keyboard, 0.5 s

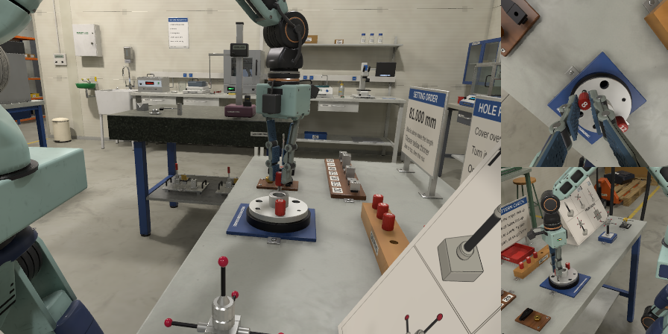R 67 205 712, 1 100 0, 79 0 -61, 18. Base. Camera 301, 0 26 96, 100 -2 0

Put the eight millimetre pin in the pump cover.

> a1 f5 x18
